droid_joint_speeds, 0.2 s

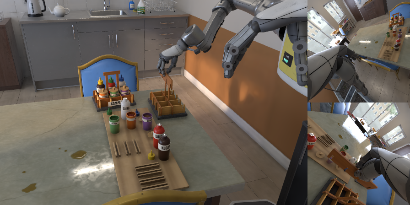R joints 38 96 -74 132 14 -43 74, 524 -415 268, 13 -18 -97, 97 21 9, 0, tips 18 44 134, 26 59 135, 7 59 135, -11 46 60. L joints 21 86 26 130 103 -93 25, 454 399 589, 0 0 -100, -91 42 0, 104, tips 9 10 133, 25 -112 135, 7 -113 135, -11 -113 131. Torso joints 836. Base. Camera 694 829 763, -8 -88 -47, -100 8 1

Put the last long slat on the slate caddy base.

[-0.45, 0.65, 0.05, -0.06, -0.47, 0.76, 0.39, 1.00, 0.000, 0.000, 0.005, 0.000, 0.000, 0.000, 0.000, 0.000, 0.000, 0.000, 0.000, 0.000, 0.01, 0.00, -0.01, 0.00, 0.00, 0.00, 0.00, 0.00, 0.000, 0.000, 0.000, 0.000, 0.000, 0.000, 0.000, 0.000, 0.000, 0.000, 0.000, 0.000, 0.000, 0.000, 0.000, 0.00]
